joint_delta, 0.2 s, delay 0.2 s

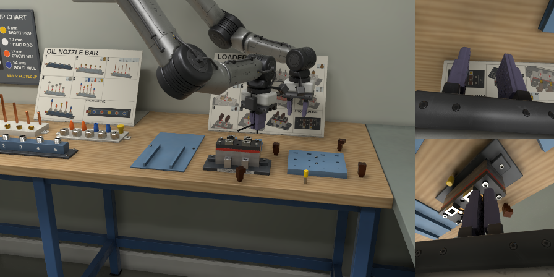R joints 35 17 -72 89 39 -86 8, 413 -26 131, 0 0 -100, 85 -53 0, 5. L joints 35 19 -51 72 38 -84 -61, 530 153 123, 0 -1 -100, -99 15 0, 38. Torso joints 603. Base. Camera 500 -1310 573, -17 92 -36, 98 18 0

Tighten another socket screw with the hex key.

R530502439467529554277495 L500500500501500500500500 B500500500
